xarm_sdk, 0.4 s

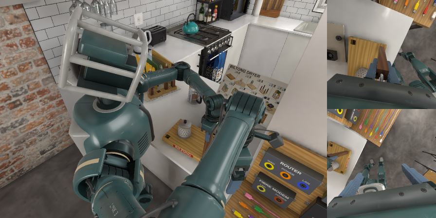R 356 -207 439, 0 0 -100, 0 -100 0, 110. L 421 117 195, 1 0 -100, -63 -78 0, 24. Base. Camera 184 -497 899, 3 76 -65, 100 -4 0
right.set_servo_cartesian([355.9, -207.3, 438.7, -179.9, -0.1, 0.0])
right.set_gripper_position(850)
left.set_servo_cartesian([420.7, 117.2, 194.7, -179.8, -0.6, -39.1])
left.set_gripper_position(184)
base.move(0.0, 0.0, 0.0)

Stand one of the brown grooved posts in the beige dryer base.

right.set_servo_cartesian([357.2, -207.0, 438.8, -179.9, 0.0, 0.0])
left.set_servo_cartesian([420.9, 118.1, 188.9, -179.9, -0.4, -39.0])
left.set_gripper_position(0)
